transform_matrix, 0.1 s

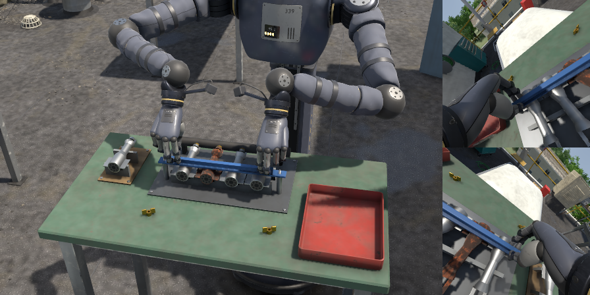R 602 -168 83, 0 0 -100, 100 9 0, 7, tips 15 34 124, 25 56 126, 6 57 125, -10 40 62, -21 39 56. L 579 76 82, 0 0 -100, -100 -8 0, 7, tips 15 -35 124, 23 -57 125, 6 -57 125, -10 -40 63, -21 -39 57. Base. Camera 1621 340 908, -77 -28 -58, -32 95 -3
right matrix: -0.088 0.996 -0.002 0.602 0.996 0.088 0.005 -0.168 0.005 -0.002 -1.000 0.083; gripper: 0.007; thumb: 0.015 0.034 0.124; index: 0.025 0.056 0.126; middle: 0.006 0.057 0.125; ring: -0.010 0.040 0.062; little: -0.021 0.039 0.056
left matrix: 0.084 -0.997 -0.002 0.579 -0.997 -0.084 0.000 0.076 0.000 0.001 -1.000 0.082; gripper: 0.007; thumb: 0.015 -0.035 0.124; index: 0.023 -0.057 0.125; middle: 0.006 -0.057 0.125; ring: -0.010 -0.040 0.063; little: -0.021 -0.039 0.057
base: 0.000 0.000 0.000

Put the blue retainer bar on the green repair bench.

right matrix: -0.089 0.996 -0.001 0.605 0.996 0.089 0.005 -0.168 0.005 -0.001 -1.000 0.103; gripper: 0.000; thumb: 0.017 0.050 0.119; index: 0.022 0.045 0.122; middle: 0.006 0.049 0.122; ring: -0.010 0.040 0.059; little: -0.021 0.039 0.054
left matrix: 0.083 -0.997 0.000 0.583 -0.997 -0.083 0.000 0.076 0.000 0.000 -1.000 0.103; gripper: 0.000; thumb: 0.017 -0.051 0.119; index: 0.022 -0.048 0.122; middle: 0.005 -0.049 0.121; ring: -0.010 -0.040 0.060; little: -0.020 -0.040 0.054
